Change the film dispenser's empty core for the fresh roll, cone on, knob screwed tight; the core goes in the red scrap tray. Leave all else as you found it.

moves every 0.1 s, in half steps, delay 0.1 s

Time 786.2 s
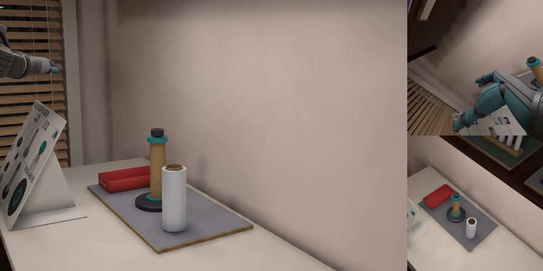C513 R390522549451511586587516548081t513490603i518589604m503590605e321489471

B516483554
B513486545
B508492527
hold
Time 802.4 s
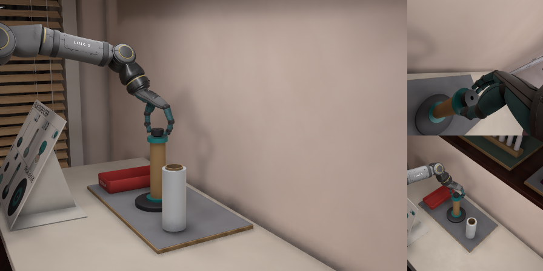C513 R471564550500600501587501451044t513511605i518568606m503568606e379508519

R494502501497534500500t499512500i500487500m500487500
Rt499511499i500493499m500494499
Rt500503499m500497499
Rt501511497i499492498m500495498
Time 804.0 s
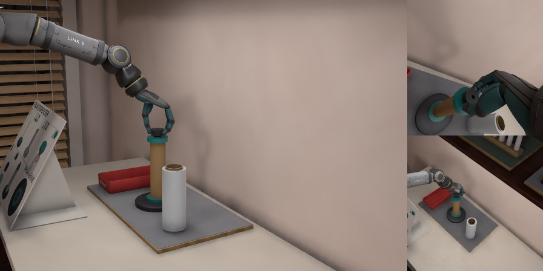C513 R471565551499600500599501513028t514518604i518560606m503559606e378499511

R500500500500370500500t499519495
R500500500503370500500
R501498498503372500500
R501498498504380501500
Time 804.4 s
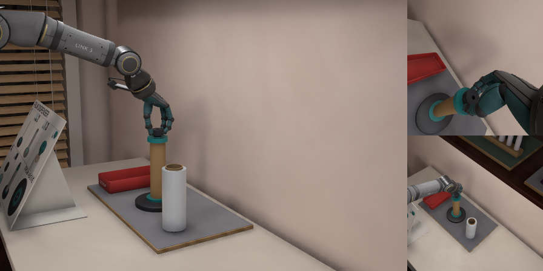C513 R470565551500600498565501576028t512518604i518559605m503559606e388499494

R501498498503390502500t501516496i500489497m501493498
R502498497503418502500t501507499i500496499m500498499
Rt500501500i500501500m500501500
R500500497502506501500t499500500i499502500m500502500
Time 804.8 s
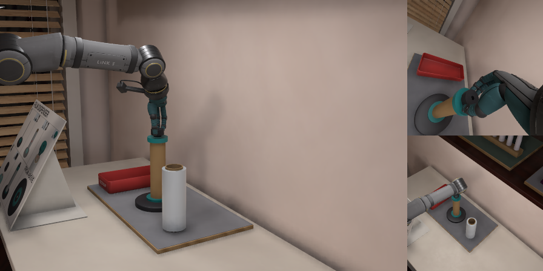C513 R471565551501600499516501599029t513516605i518558605m503558605e399515490

R500500497500550503500t499500499i500503500m500503500
R500500497500586503500t499499499i500503500m500503500
R500500497500608500500t499497500i500505500m500506500
R500502497500620500500t500494500i500506500m500507500
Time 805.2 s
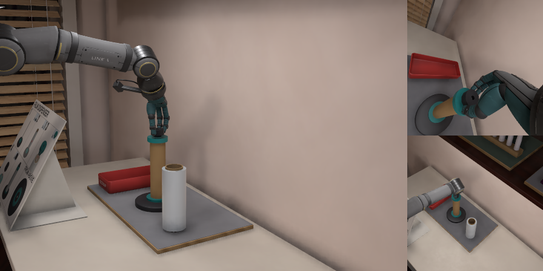C513 R471565551499600499538501592035t512514604i518562605m503562606e397510489

R500500497500626500500t500496500
R500500497500628500500t501498500
R501496498500630497500t501500500
R503494500500630497500
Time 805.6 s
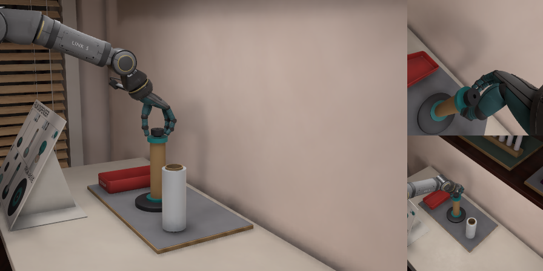C513 R470566550498600500589502545045t512510604i518568605m503568606e385498498

R503492500498630496500t500501500
R504492501498628496500
R502494501495622496500
R500496503497612498500t500502500i500498500m500497500
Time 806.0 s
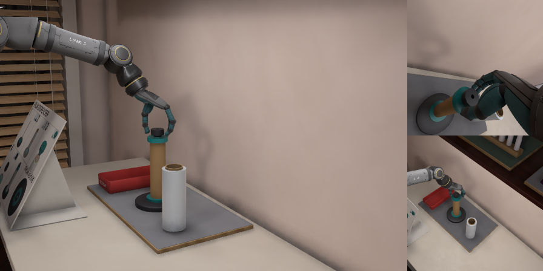C513 R471565550499600501596502474044t513511604i518568605m503568606e377502515

R498500503497582498500t500508500i500492500m500492500
R496502502498550499500t500512500i500488500m500488500
R496502499497522500500t500511500i500488500m500488500
Rt500499500i500499500m500499500
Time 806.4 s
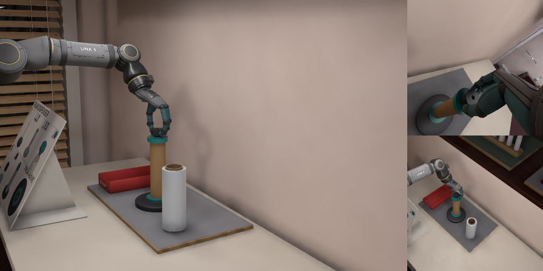C513 R471565551501600501575500434030t513517605i518561606m503560606e383518522

Rt501506498i499495498m500498498
Rt501515496i499490497m500496497
Rt502521494i499486496m501494497
Rt501519495
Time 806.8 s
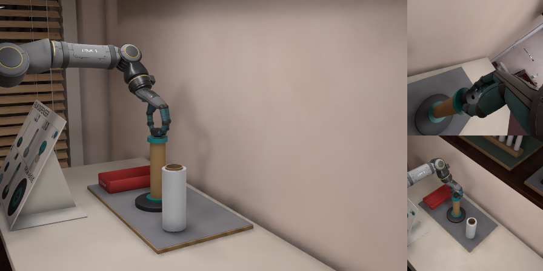C513 R471565551500600500574500433029t513518604i518560605m503559605e385520522

R501498498500486500500t501519495i499485496m501493498
R501498498500456500500t501519495
R498498499500426500500m500493498
R498500499502402501500e456390455
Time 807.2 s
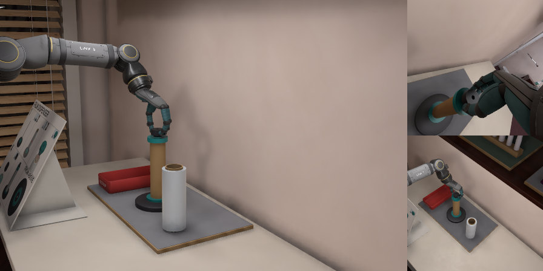C513 R471565551500600500582500443028t513518604i518559605m504559605e383517522

R498500499502386501500
R498500499502376501500
R498500499500372500500
R498500499501370498500
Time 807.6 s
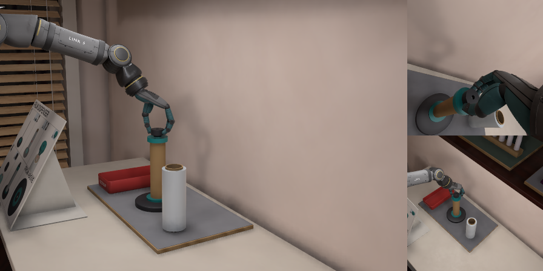C513 R471565551499600500600501503028t514518604i518559605m503559605e378500513

R498500499501370498500
R498500499503370500500
R501498498502372501500
R501498498503376502500
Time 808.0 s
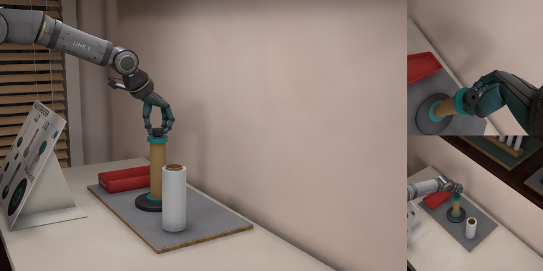C513 R470565551500600498572501570028t512519604i518559605m503559605e386498495

R503496500504382501500
R502498497504402501500t501511498i499492498m501496499
R502498497504434501500t500502500i500499500m500501500
R502498497502478501500t499500500i500502500m500502500
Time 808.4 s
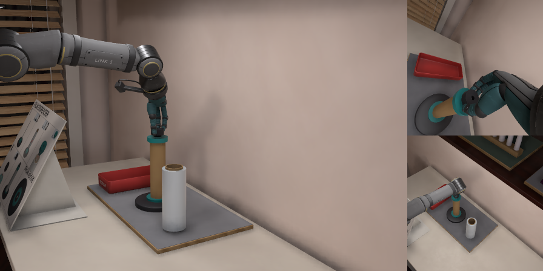C513 R471565551501600499516501599029t514517604i518559605m503558605e398513489

R501498498502530501500t499500499i500502500m500503500
R500500497500568500500t499499499i500502500m500503500
R500500497500598500500t499499500i500503500m500503500
R498502496500614500500t500495500i500506500m500506500
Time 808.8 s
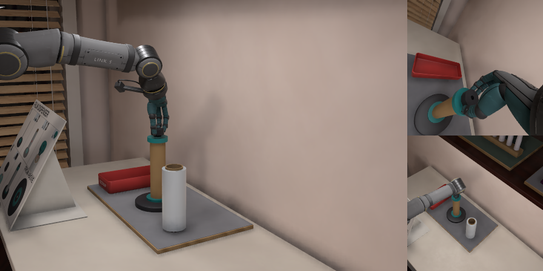C513 R471565551500600500525500597034t513515604i518561605m503561605e398512489

R498502499500624500500t500496500
R500500497500628500500i500504500
R501496498501628498500
R503494500500628497500
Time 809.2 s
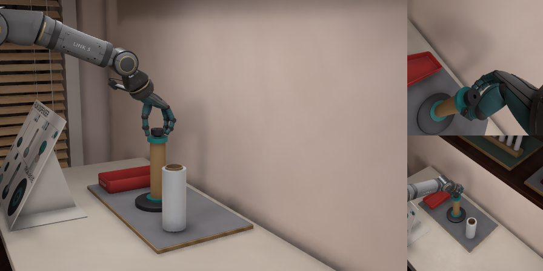C513 R470566550498600499585502553044t513511604i518567605m503567605e386498495

R503492500500630497500
R503492500498630496500
R502494501498624496500
R502496501497618498500
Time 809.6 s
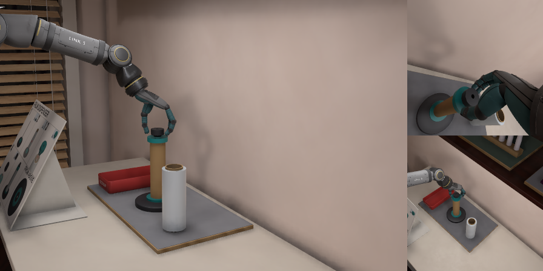C513 R471565550499600501598502482044t513511604i518568605m503567605e378500513

R500498503496598499500t500506500i500495500m500495500
R498500503497566500500t500511500i500489500m500490500
R494502501497534500500t500512500i500488500m500488500
Rt500505500m500493500
